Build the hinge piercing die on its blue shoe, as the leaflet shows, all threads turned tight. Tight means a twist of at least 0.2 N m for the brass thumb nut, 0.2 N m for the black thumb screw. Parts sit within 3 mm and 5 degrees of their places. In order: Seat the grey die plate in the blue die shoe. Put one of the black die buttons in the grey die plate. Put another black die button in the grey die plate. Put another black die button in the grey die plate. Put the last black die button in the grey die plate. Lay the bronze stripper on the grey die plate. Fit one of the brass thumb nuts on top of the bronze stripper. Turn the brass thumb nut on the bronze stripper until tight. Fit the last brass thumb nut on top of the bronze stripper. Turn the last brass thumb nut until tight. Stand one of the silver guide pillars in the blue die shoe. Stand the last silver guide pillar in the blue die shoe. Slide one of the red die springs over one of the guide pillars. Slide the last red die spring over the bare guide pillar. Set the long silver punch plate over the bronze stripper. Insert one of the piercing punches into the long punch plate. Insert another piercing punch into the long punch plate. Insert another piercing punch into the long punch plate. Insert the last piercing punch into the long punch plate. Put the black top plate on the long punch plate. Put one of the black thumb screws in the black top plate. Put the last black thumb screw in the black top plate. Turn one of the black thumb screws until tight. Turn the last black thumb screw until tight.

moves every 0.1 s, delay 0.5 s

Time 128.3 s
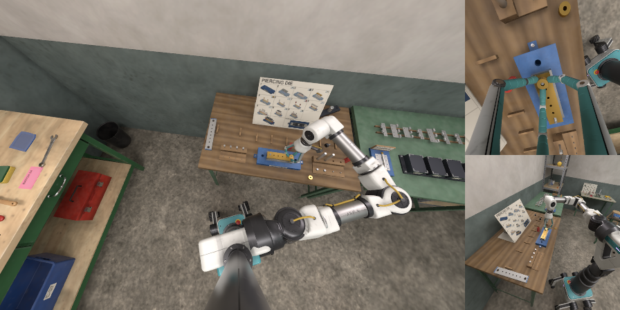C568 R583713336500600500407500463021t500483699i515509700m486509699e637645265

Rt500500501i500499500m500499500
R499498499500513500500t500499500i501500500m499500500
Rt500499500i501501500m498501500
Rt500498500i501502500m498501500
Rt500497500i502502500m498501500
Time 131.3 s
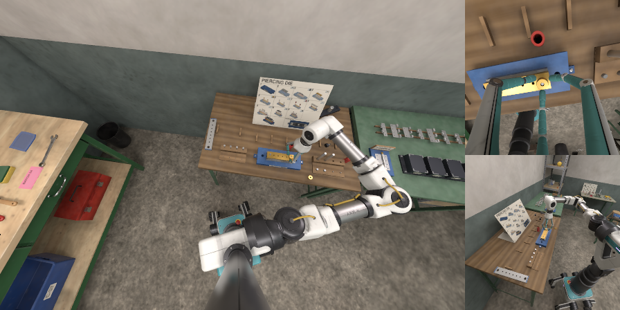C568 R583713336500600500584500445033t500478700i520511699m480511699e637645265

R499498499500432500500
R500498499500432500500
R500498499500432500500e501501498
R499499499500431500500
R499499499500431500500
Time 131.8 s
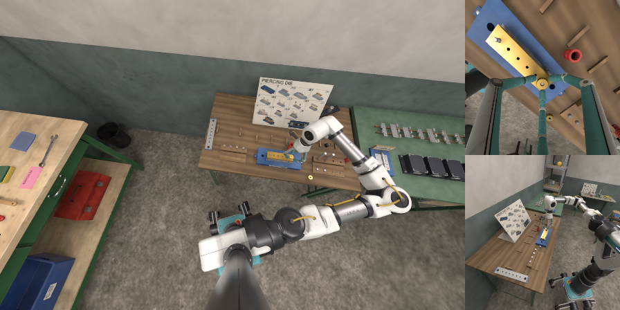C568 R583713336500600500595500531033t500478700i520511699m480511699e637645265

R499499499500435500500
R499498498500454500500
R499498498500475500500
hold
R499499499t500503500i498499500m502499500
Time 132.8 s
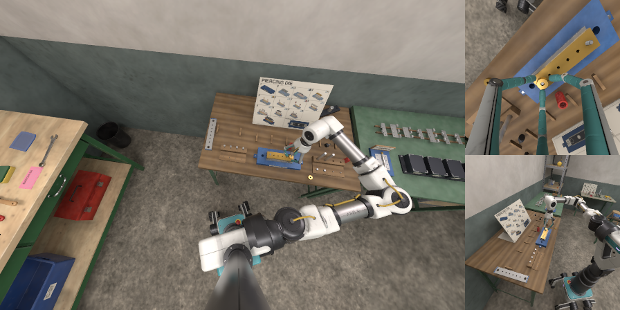C568 R583713336500600500486500599032t500478700i520511699m481511699e637645265

Rt500508497i492495497m508495497
Rt500513496i487492495m513492495
R499498499500503500500t500514495i484491494m515491494
R499498499500522500500t500513496
R499498499500543500500
R499498499500559500500e501503499
R499498499500566500500m513490495
R499498499500568500500
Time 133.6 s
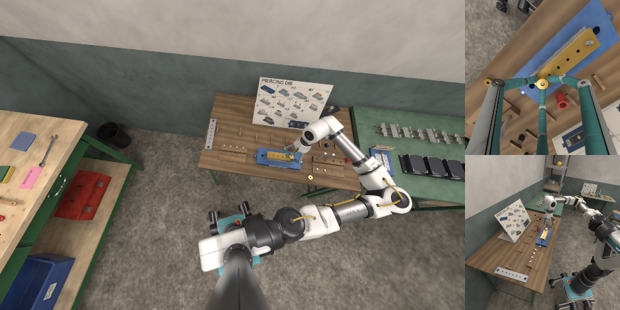C568 R583713336500600500486500599022t500483699i516509699m485509699e637645265

R499498500500569499500
R499498500500569499500
R499498500500568499500
R499498499501568500500
R499498499501569500500
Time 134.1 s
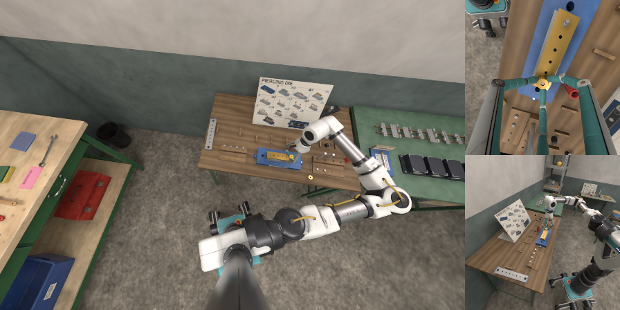C568 R583713336500600500551500586022t500483699i516508699m486509699e636646265

R500498499501569500500
R500498499500569500500
R500498499500569500500e501503499
R499498499500569499500i485493495m514489494
R499498499500568499500
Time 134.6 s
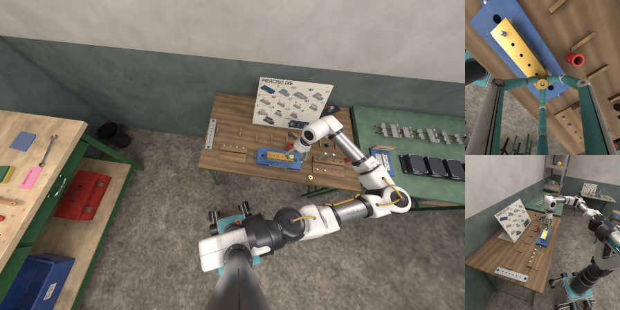C568 R583713336500600500600500505022t500483699i515508699m485509699e637645265

R499498499500568499500
R500498499500569500500
R500498499500569500500
R500498499500569500500
R499498499500568500500
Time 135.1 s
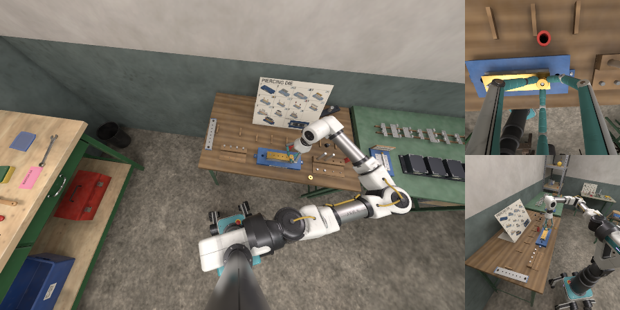C568 R583713336500600500550500414022t500483699i515508699m485509699e636646266

R499498499500568500500
R499498499500568500500
R499498499500569499500e501501499
R499498499500569499500t500511497i484492494m514488494
R499498499500569500500
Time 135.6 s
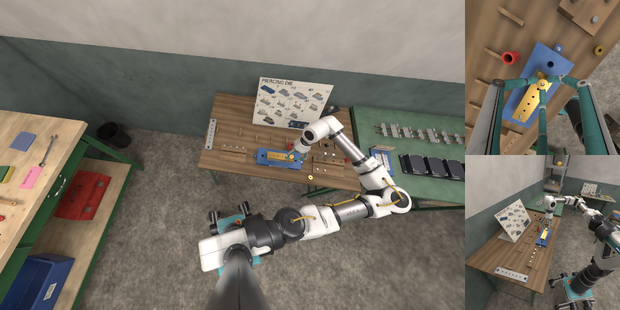C568 R583713336500600499464499407022t500483699i515509699m485509699e637645265

R499498499500569500500
R499498499500569500500
R499498499500565500500t500509498i487495496m510491496
R499498499500545500500t500503499i496499499m503497499
R499498499500522500500t500499500i500501500m499500500
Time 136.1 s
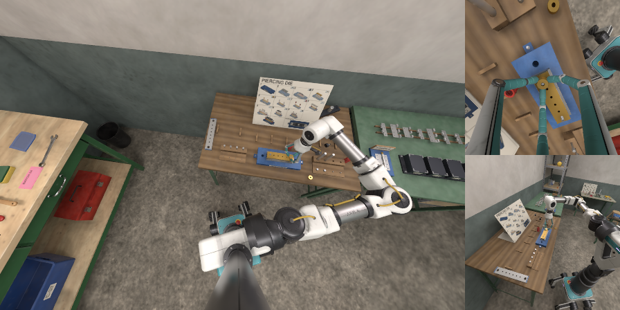C568 R583713336500600500401500488022t500483699i515509699m486509699e637645265

Ri501501500m499501500
R499499499500500500500t500498500i501501500m498501500
Rt500498500i502502500m498501500
Rt500497500m497501500
Rt500498500
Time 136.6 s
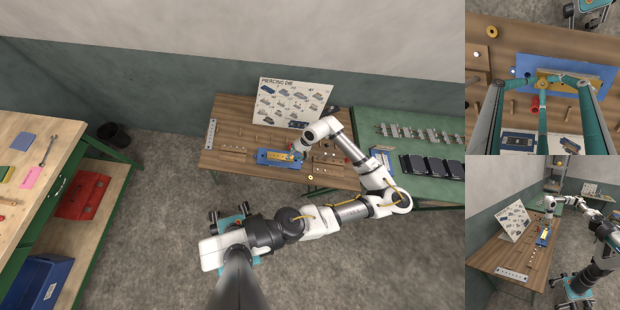C568 R583713336500600500421500561023t500482699i517508700m485509699e637645265

Ri501501500m498501500
R499498498500488500500t500499500e502503497
R499498498500468500500
R499498499501448500500
R499499499500437500500
R499499499500434500500
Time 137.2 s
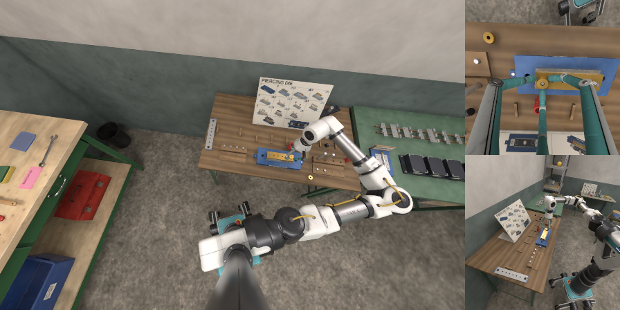C568 R583713336500600500421500561031t500478699i519511700m482511699e637645265

R499499499500433500500
R499498499500444500500
R499498499501465500500
hold
hold
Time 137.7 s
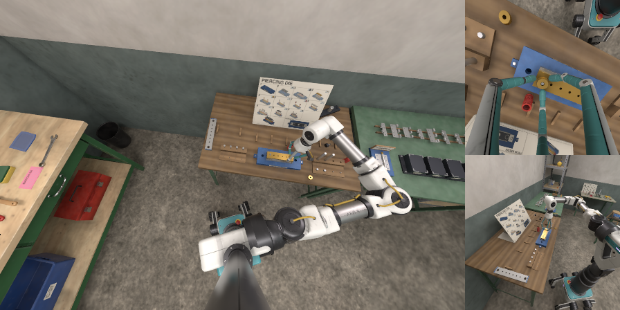C568 R583713336499600500400499499032t500477699i520511700m481511699e637645265

R500499499500499499500t500505500i495497500m504498500
hold
Rt500505500i495497500m504498500
Rt500505500i499500500m504497500
Rt500501500m500499500
